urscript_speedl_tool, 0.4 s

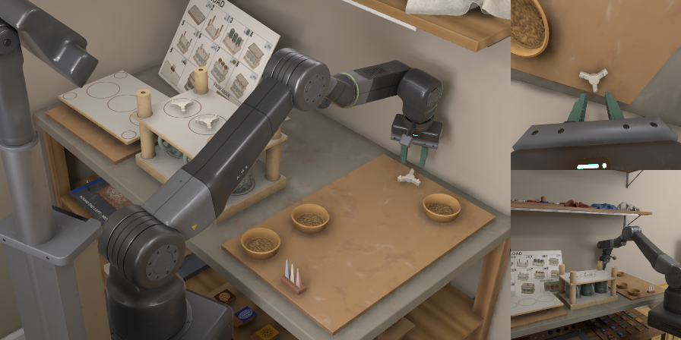R 389 1082 1553, 7 98 20, -93 0 36, 34. Base. Camera 1142, 0 58 81, 100 -1 0

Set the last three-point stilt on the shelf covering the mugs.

speedl(in_tool([0.014, -0.001, 0.066, 0.00, 0.00, -0.02]), a=5)
rq_move(177)
set_base([0.000, 0.000, 0.000])
